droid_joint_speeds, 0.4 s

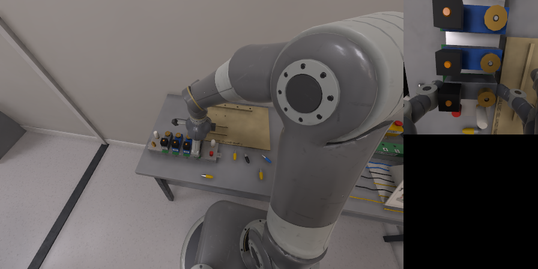R joints -30 15 12 122 -18 49 28, 390 282 82, 0 0 -100, 100 7 0, 78, tips 0 -52 176, 30 99 175, 0 49 178, -30 96 176. Torso joints 693. Camera 10 174 731, 55 14 -83, 24 -97 0

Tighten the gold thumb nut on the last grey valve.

[0.02, -0.08, 0.01, -0.05, -0.01, 0.15, -0.08, 0.37, 0.000, -0.021, 0.000, 0.000, 0.051, -0.033, 0.000, 0.020, 0.000, 0.000, 0.055, -0.033, 0.000]
